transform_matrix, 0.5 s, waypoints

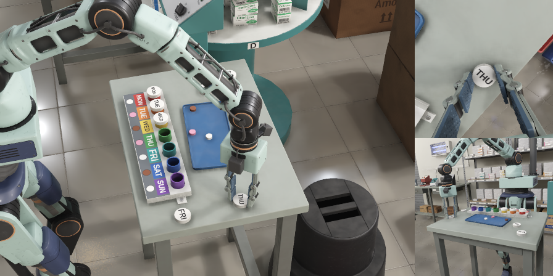R 554 -257 25, -2 -1 -100, 76 -65 0, 39. Camera 226 -1313 1329, 16 69 -71, 97 -24 -1
matrix: 0.646 0.764 -0.016 0.554 0.763 -0.646 -0.014 -0.257 -0.021 -0.003 -1.000 0.025; gripper: 0.039

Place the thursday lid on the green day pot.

matrix: 0.565 0.819 -0.103 0.477 0.806 -0.574 -0.144 -0.104 -0.177 -0.001 -0.984 0.077; gripper: 0.031
